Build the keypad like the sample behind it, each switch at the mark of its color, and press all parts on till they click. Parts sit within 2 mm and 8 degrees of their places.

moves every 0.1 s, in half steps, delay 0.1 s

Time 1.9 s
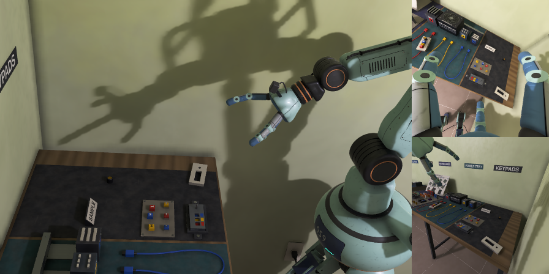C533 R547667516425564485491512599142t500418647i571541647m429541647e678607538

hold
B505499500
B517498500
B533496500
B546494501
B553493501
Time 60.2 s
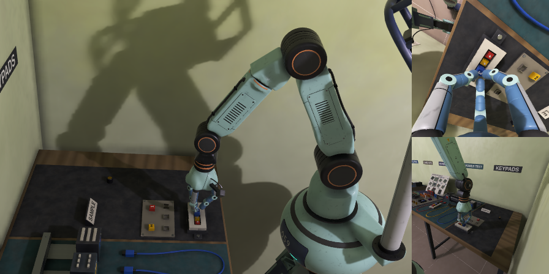C533 R522747526499600500401499489006t500488647i510505647m491505647e573614522

R500502500499500498500t500505500i495497499m506497499
R500506500t500505499i495497499
R500510500t500505498i494497497m506497497
R500512500i494497497m506496497
R500514500
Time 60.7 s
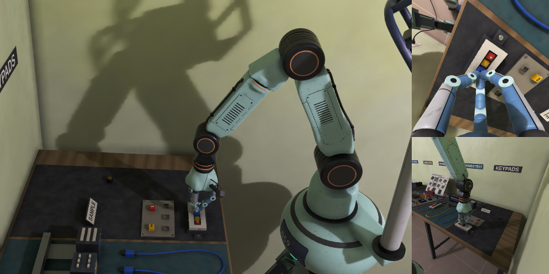C533 R522749526500600500401500489000t500492647i507503647m494503647e571615522

R502518499i494497497m506497497
R502526499m506497497
R502530499t500505498
R504532500
R504534500t500517490i479490486m521490486
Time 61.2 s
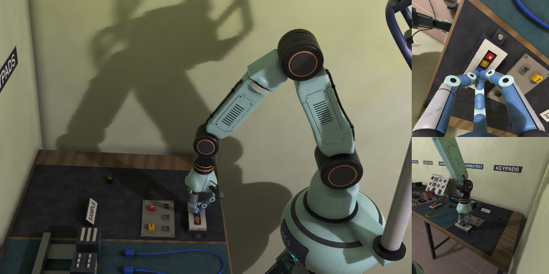C533 R522750526499600500401499489000t500491647i507502646m494502646e571615522

Rt500529479i466483469m534482469
Rt500533475i462480462m538479462
R502532499t500529479i466482469m534481468
Rt500525483i470484475m530483475
Rt500521486i474486480m526485480
Rt500518490i478489485m522488485
R500516500t500514493i483491490m517491490
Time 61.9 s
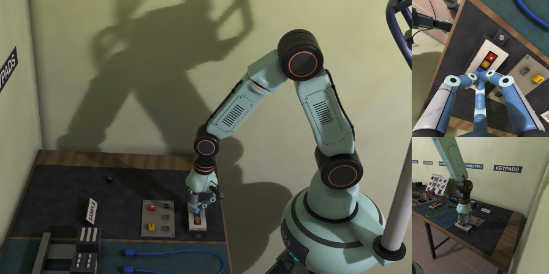C533 R522750526499600500401499489000t500493646i505502645m496502645e571615522

R499494498t500510495i487494493m513493493
R489474494t500507496i490496495m509495495
R472458486500498500500t500497498i500502498m499501498
R447468473500496500500t500488500i510507500m489507500
R420486461500496500500t500487500i513509501m487508501
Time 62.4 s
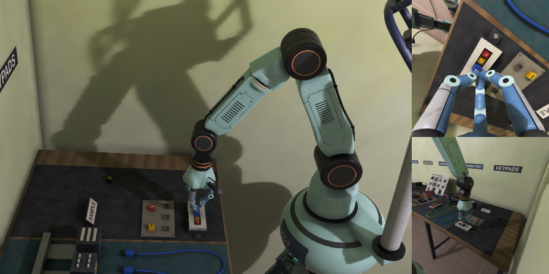C533 R518744524500600500401500488001t500490646i507503645m493503645e572615521

R404504455500494500500
R400516452500494500500
R413524457500494500500i502501500
R433528466
R455524478499496503500
